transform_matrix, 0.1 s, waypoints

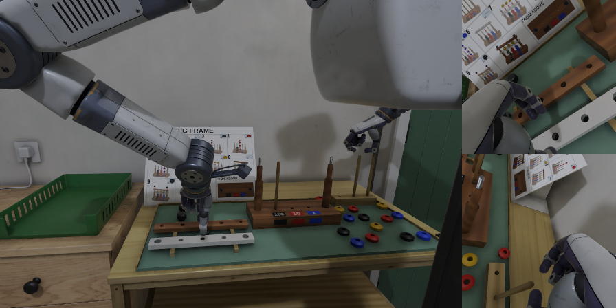R 541 -272 202, 0 0 -100, 50 87 0, 13, tips 18 27 106, 18 67 107, 6 43 74, -10 41 66, -21 39 59. L 328 287 77, 0 0 -100, -100 0 0, 46, tips 15 -16 124, 24 -77 125, 7 -77 125, -10 -40 66, -22 -39 60. Base. Camera -254 295 411, 96 -13 -25, -13 -99 2
right matrix: -0.868 0.496 -0.002 0.541 0.496 0.868 -0.004 -0.272 0.000 -0.005 -1.000 0.202; gripper: 0.013; thumb: 0.018 0.027 0.106; index: 0.018 0.067 0.107; middle: 0.006 0.043 0.074; ring: -0.010 0.041 0.066; little: -0.021 0.039 0.059
left matrix: -0.001 -1.000 0.000 0.328 -1.000 0.001 0.000 0.287 0.000 0.000 -1.000 0.077; gripper: 0.046; thumb: 0.015 -0.016 0.124; index: 0.024 -0.077 0.125; middle: 0.007 -0.077 0.125; ring: -0.010 -0.040 0.066; little: -0.022 -0.039 0.060
base: 0.000 0.000 0.000

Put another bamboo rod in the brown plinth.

right matrix: -0.868 0.496 -0.002 0.541 0.496 0.868 -0.006 -0.271 -0.001 -0.006 -1.000 0.173; gripper: 0.007; thumb: 0.017 0.031 0.106; index: 0.018 0.062 0.107; middle: 0.005 0.043 0.074
left index: 0.023 -0.078 0.125; little: -0.021 -0.039 0.060
